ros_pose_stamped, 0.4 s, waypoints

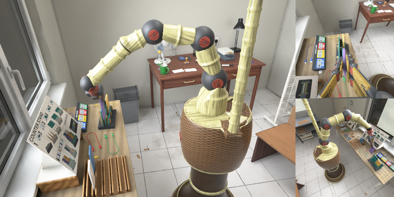R 691 -159 205, 4 -70 -72, -100 -8 2, 7. Base. Camera 325 1002 871, 5 -86 -51, -100 -3 -6
pose: {position: {x: 0.6909, y: -0.1585, z: 0.2046}, orientation: {x: 0.684, y: -0.624, z: 0.270, w: 0.263}}
gripper: {position: 0.0070}
base: {forward: 0.0000, left: 0.0000, turn_left: 0.000}

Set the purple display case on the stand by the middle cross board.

pose: {position: {x: 0.7031, y: -0.2737, z: 0.1932}, orientation: {x: 0.682, y: -0.625, z: 0.275, w: 0.263}}
gripper: {position: 0.0063}
